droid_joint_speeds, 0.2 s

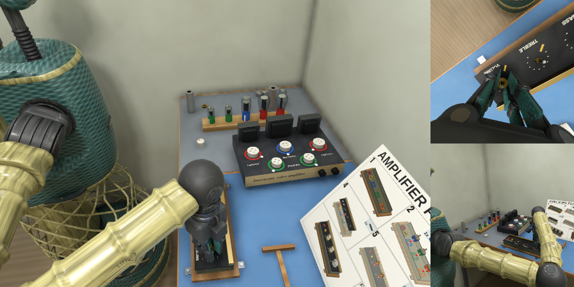R joints 148 92 42 123 -85 -100 83, 518 -522 65, 0 0 -100, 78 63 0, 18. Torso joints 511. Base. Camera 526 -875 685, 5 76 -64, 99 -11 -5

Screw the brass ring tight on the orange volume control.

[-0.01, 0.01, 0.01, 0.01, -0.01, 0.01, 1.95, 1.00, 0.000, 0.000, 0.000, 0.00]
